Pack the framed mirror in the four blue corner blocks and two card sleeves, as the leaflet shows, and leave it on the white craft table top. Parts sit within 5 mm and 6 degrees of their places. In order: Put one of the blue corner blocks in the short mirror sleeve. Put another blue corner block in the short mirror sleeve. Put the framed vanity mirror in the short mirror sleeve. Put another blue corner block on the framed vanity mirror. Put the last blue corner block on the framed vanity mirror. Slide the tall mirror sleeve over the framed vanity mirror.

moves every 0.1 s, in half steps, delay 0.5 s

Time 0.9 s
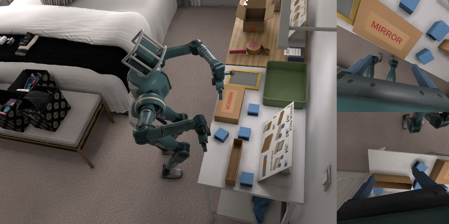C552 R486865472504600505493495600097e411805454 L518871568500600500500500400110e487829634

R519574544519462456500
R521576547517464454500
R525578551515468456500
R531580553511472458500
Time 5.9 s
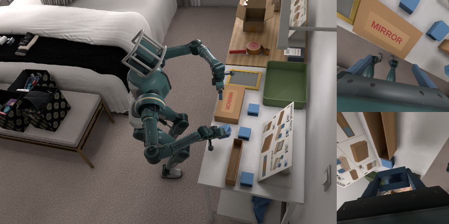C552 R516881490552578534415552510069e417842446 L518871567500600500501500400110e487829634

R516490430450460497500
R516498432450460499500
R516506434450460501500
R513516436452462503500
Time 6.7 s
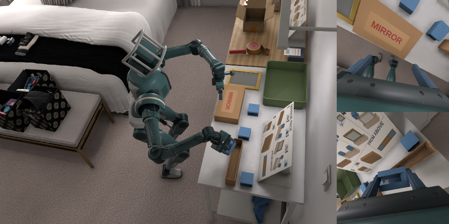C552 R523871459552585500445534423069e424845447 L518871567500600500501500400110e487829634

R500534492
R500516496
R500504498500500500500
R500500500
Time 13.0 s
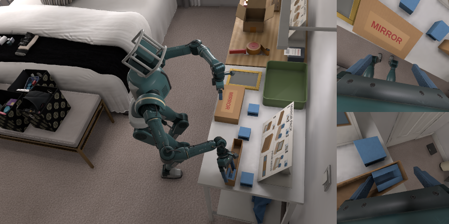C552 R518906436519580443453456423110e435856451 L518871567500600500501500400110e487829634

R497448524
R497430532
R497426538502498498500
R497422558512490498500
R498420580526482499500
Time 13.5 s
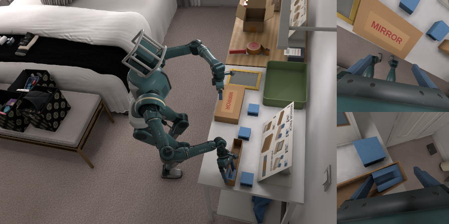C552 R518904436519580443453456423110e434855451 L518871567500600500501500400110e487829634

R500430602536474497500
R501440616542468493500
R501448622544466491500
R501450626546466491500
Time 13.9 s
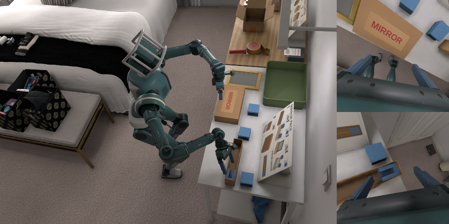C552 R517888446522582446456460420110e435852450 L518871567500600500501500400110e487829634

R501452630544466491500
R501452630544466489500e512500504
R501452628544466487500e512500504
R499452630544466485500
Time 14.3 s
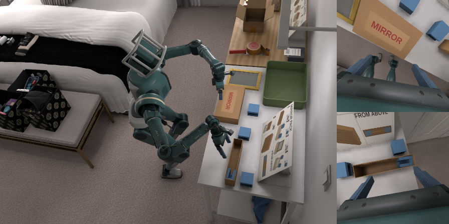C552 R517876466533590473471483406110e434849450 L518871567500600500501500400110e487829634

R499450632544466483500
R499450626544468481500
R498458606538474485500
R498468578528480489500
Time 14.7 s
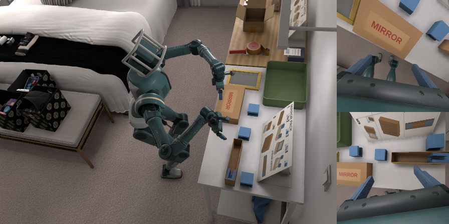C552 R517865494542590513497516401110e437849450 L518871567500600500501500400110e487829634

R501482542514490492500
R500494516506496498500
hold
hold
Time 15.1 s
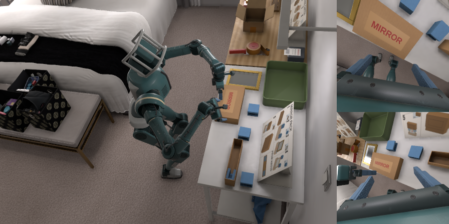C552 R516854521545574550524544413110e441851452 L518871568500600500501500400110e487829634

hold
B502498497
B505494490
B508488483
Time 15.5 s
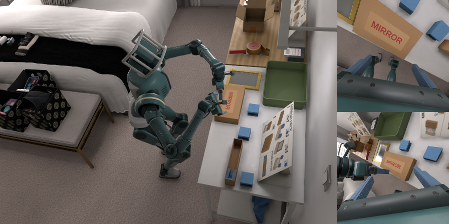C552 R516851529544567560531551420110e444854454 L518871567500600500501500400110e487829634

B511483477
B514480471
B516476465
B518473460
B521469456
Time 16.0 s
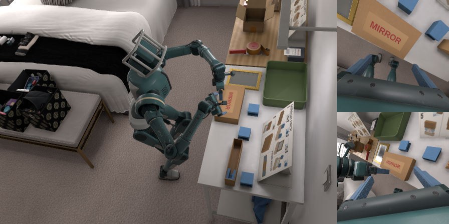C552 R516851527545567559530551419110e443854453 L518871565500600500499500400110e489829632

B522467452
B523465449
B524463447
B525462446
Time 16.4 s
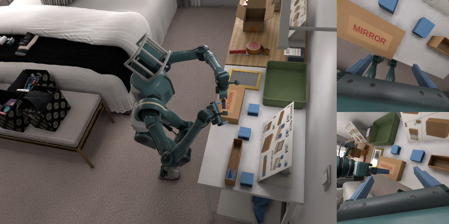C552 R517851505551567554522551417110e435854436 L523871543500600500489500401110e502829609

B525461445
B525462446
B524463447
B523465449
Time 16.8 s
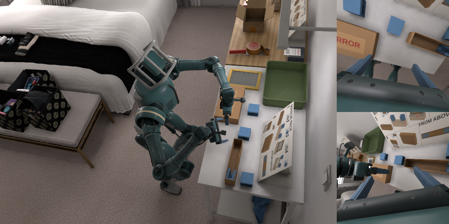C552 R514851477557567547511551415110e426854421 L525871513500600500476500403110e512829585

B521467452
B520469455
R500500500 B519473460
B517476466
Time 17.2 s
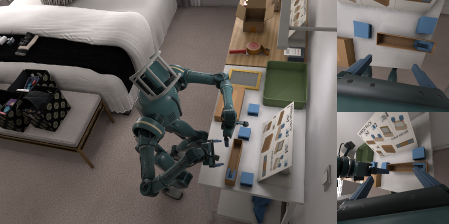C552 R506851441564567537497551414110e409854402 L522871476500600501460500408110e521829549

B513480472
B510485477
B508489483
B505494490
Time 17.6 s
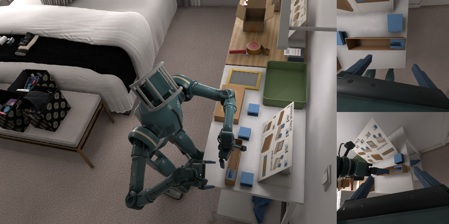C552 R493851412569567527484551416110e392854387 L515871443500600501447500415110e525829516

hold
hold
hold
hold
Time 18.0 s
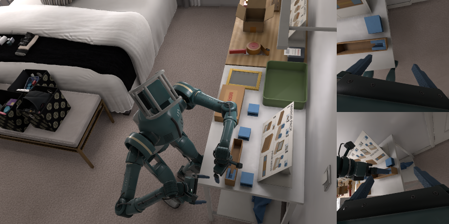C552 R483851394571567521476551417110e380854379 L507871424500600501439501420110e524829496

L520508506500492500500
L544520517500484500478
L571538528500478500500
L591552534500474500500
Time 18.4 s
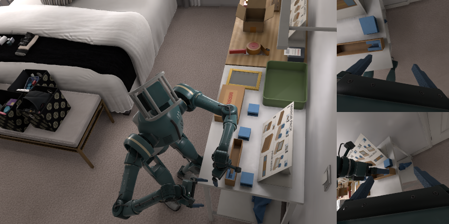C552 R481851392572567519475551418110e378854378 L506871421500600500438500421110e524829492

L599558536498472500500
L597562536500472500500
L593570534500474500500
L583576530500476500500
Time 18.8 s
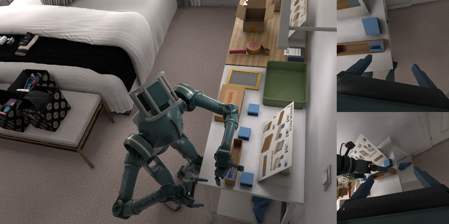C552 R481851392572567519475551418110e378854378 L511873422500600500443500418110e526830494

L554570519500484500500
L526558509
L510538504500498498500
L504518502
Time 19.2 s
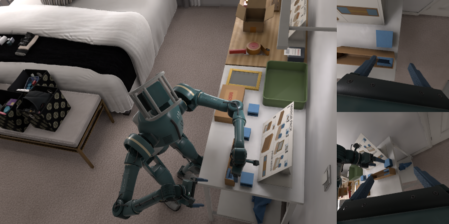C552 R481851392572567519475551418110e378854378 L531885430500600500461500408088e534837505

hold
L500500500
hold
hold
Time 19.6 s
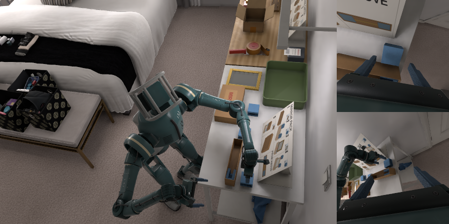C552 R481851392572567519475551418110e378854378 L544901435499600500472500404088e536844509

hold
L500520500
L502542498
L502548498
L500544498
L498542500
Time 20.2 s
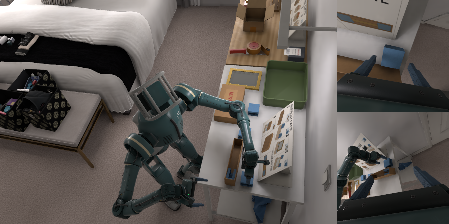C552 R481851392572567519475551418110e378854378 L545903435500600500473500404088e536846509

L500540500
L500536500
L500532500
L500520500
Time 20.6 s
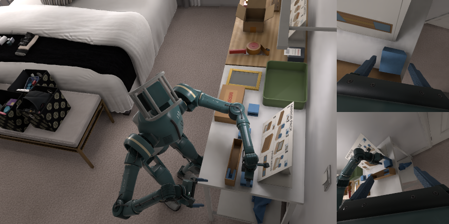C552 R481851392572567519475551418110e378854378 L545911435500600500473500404088e536849509

hold
hold
L500500500500500502460
L500500500500500502460
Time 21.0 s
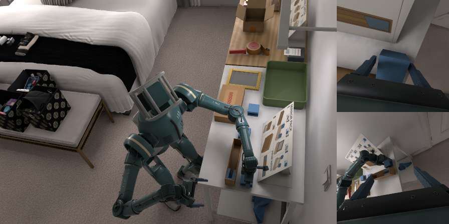C552 R481851392572567519475551418110e378854378 L545920435500600500473500404088e535853508

L500500500500500500460
L500500500500500500460
L500500500500500500460
L500500500500500500490
L500500500500500500490
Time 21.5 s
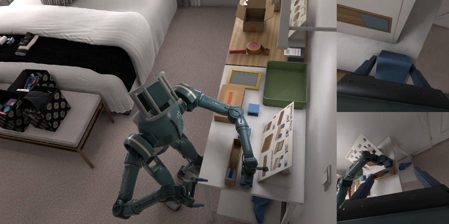C552 R481851392572567519475551418110e378854378 L545921435500600500473500404085e535854508

L500500500500500500490
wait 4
R508496514492492488500 L500474500
R517492530485482476478 L500444500
R527488549477476463500 L496414498498496506500
R536484565471474455500 L488396498496490516500
R542482573465474451500 L480384496493486524500
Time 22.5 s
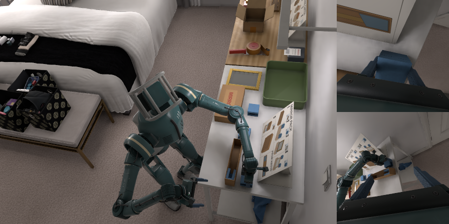C552 R481851392572567519475551418110e378854378 L545921435499600500473500404069e535854508

R546482579463476451500 L474380495493482532500
R548484579463480451500 L466382493495478538500
R550484575465484453500 L460384491495474544500
R551490559475488465500 L454386489497472550500
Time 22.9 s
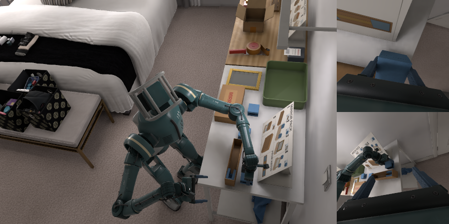C552 R485850398580557521493544411099e377856379 L544910434498600499474499403069e536849509

R547498539486494482500 L450396489499472556500
R534502519494498492500 L448414489501472560500
R516502508 L450438491503474558500
L460470491505480546500
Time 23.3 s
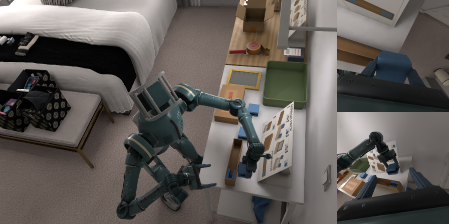C552 R497846417593528525523511403088e385867380 L537881433472596491492489401069e537839510

L474496493505486532500
L486504496502492520500
L494504500500498510500
R500500500 L498502500
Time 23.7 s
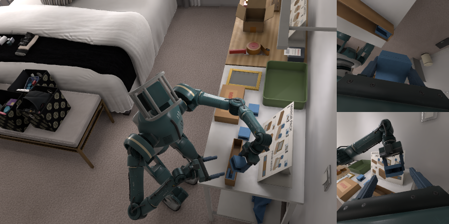C552 R505845424594519527528498404088e394871381 L528861431442580482515489402069e536838509

L498500498500500500500
hold
L500500500
hold
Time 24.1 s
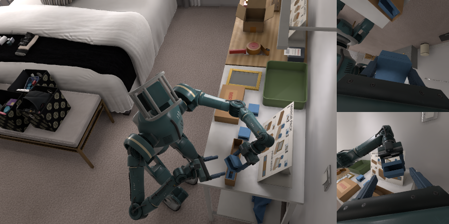C552 R506845424595519527528498404088e394872381 L522858430426563477528498404069e537843510

hold
R518504506
R534508511
R540508513
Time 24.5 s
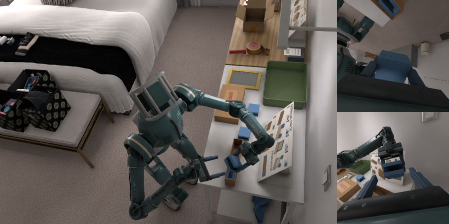C552 R506845424595519527528498404088e394872381 L521858429425562477528498404069e537844510

R536508511
R534506511
R534506511e532496503
R534506509e528486499
R528506509
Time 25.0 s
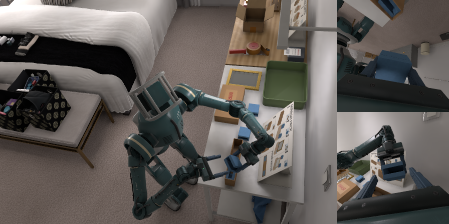C552 R510846426594519527528498404088e399873382 L522858429425562477528498404069e537844510

R516504506
hold
hold
R500500500500500502460
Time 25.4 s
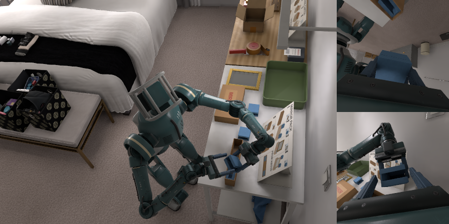C552 R518848428594519527528498404088e407874383 L521858429425562477528498404069e537844510

R500500500500500502460
R500500500500500500460
R500500500500500500460
R500500502500500500490
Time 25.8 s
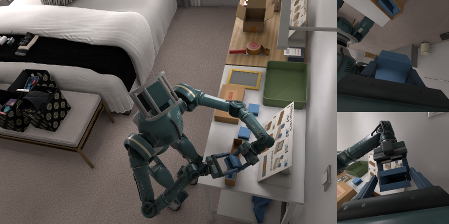C552 R521848429595519527528498404088e410873384 L521858429425562477528498404069e537844510

R500500502500500500490
R500500500500500500490
hold
hold
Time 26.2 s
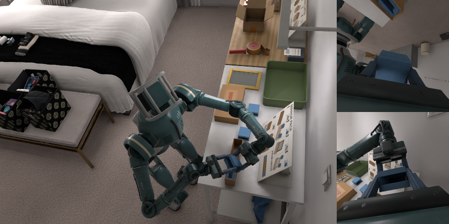C552 R521849429594519527528498404070e410873384 L521858430425562477528498404069e537844510

hold
hold
L500500500500500500519
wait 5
L512490504
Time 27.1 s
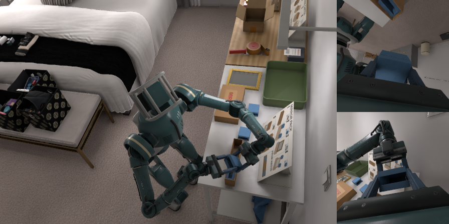C552 R521849429594519527528498404069e410873384 L521858430425562477528498404073e537844510

L530476511
L546464515
L554458517
L553450529492496498500
L553442551480488496500
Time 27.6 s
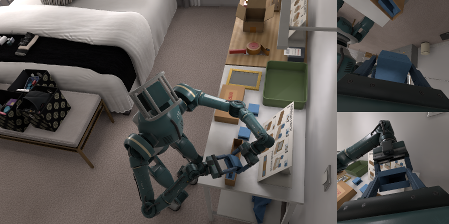C552 R521849429594519527527498404069e410873384 L521858430425562477528498404088e537844510

R500498502 L544442575470482491500
L526452587464480489500
L514454594460480489500e522528659
L510454600460478487500
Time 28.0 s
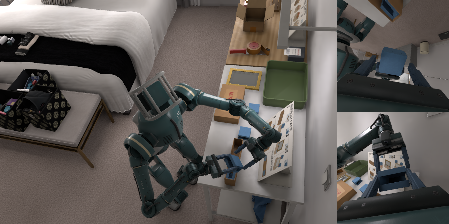C552 R521849429594519527527498404069e410873384 L532850433425561476528497404088e536837509

L508458596464480487500
L504466582470482487500
L503476556478488491500
L501488526490494496500
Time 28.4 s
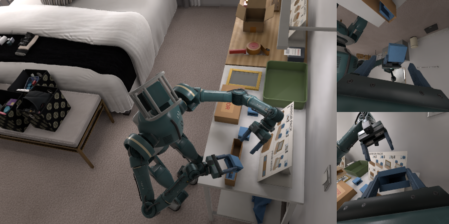C552 R521848429594519527528498404069e410873384 L539839447433559455538476411088e543839530

hold
hold
L500500500
hold
